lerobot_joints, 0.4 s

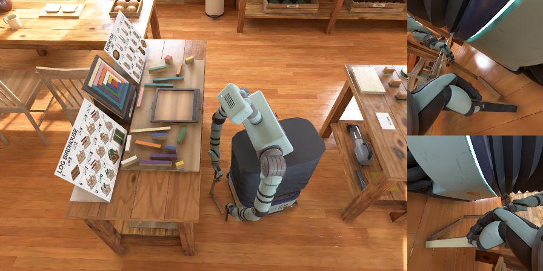R joints 43 29 -85 51 -12 24 -23, 330 -111 187, 41 24 -88, -46 89 3, 0, tips 10 35 103, 18 36 101, -1 51 106. L joints 36 26 -75 47 1 14 -10, 311 139 155, 23 1 -97, -4 100 0, 4, tips 13 -31 104, 17 -44 104, 3 -50 105. Torso joints 19. Base. Camera 654 821 2048, -15 -58 -80, -97 25 -1
{"right_j1.pos": 43.5, "right_j2.pos": 29.2, "right_j3.pos": -85.2, "right_j4.pos": 51.0, "right_j5.pos": -11.6, "right_j6.pos": 24.3, "right_j7.pos": -23.0, "right_grip.pos": 0, "right_thumb_x.pos": 9.6, "right_thumb_y.pos": 34.5, "right_thumb_z.pos": 103.2, "right_index_x.pos": 17.8, "right_index_y.pos": 35.6, "right_index_z.pos": 101.2, "right_middle_x.pos": -1.0, "right_middle_y.pos": 51.3, "right_middle_z.pos": 105.7, "left_j1.pos": 36.3, "left_j2.pos": 25.7, "left_j3.pos": -75.4, "left_j4.pos": 46.7, "left_j5.pos": 1.2, "left_j6.pos": 13.9, "left_j7.pos": -10.1, "left_grip.pos": 5, "left_thumb_x.pos": 12.7, "left_thumb_y.pos": -30.5, "left_thumb_z.pos": 104.1, "left_index_x.pos": 17.1, "left_index_y.pos": -44.5, "left_index_z.pos": 103.7, "left_middle_x.pos": 3.4, "left_middle_y.pos": -49.9, "left_middle_z.pos": 105.2, "t1.pos": 19.3, "forward.pos": 0.0, "left.pos": 0.0, "turn_left.pos": 0.0}

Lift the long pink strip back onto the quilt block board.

{"right_j1.pos": 43.5, "right_j2.pos": 29.3, "right_j3.pos": -85.2, "right_j4.pos": 51.1, "right_j5.pos": -11.6, "right_j6.pos": 24.3, "right_j7.pos": -23.1, "right_grip.pos": 0, "right_thumb_x.pos": 9.3, "right_thumb_y.pos": 51.2, "right_thumb_z.pos": 96.1, "right_index_x.pos": 16.0, "right_index_y.pos": 30.9, "right_index_z.pos": 98.4, "right_middle_x.pos": 3.8, "right_middle_y.pos": 34.8, "right_middle_z.pos": 96.9, "left_j1.pos": 36.0, "left_j2.pos": 25.7, "left_j3.pos": -75.3, "left_j4.pos": 46.6, "left_j5.pos": 1.1, "left_j6.pos": 14.0, "left_j7.pos": -10.3, "left_grip.pos": 9, "left_thumb_x.pos": 12.7, "left_thumb_y.pos": -29.3, "left_thumb_z.pos": 104.1, "left_index_x.pos": 17.1, "left_index_y.pos": -47.0, "left_index_z.pos": 103.7, "left_middle_x.pos": 3.3, "left_middle_y.pos": -51.1, "left_middle_z.pos": 105.3, "t1.pos": 19.3, "forward.pos": -0.1, "left.pos": 0.0, "turn_left.pos": 0.0}
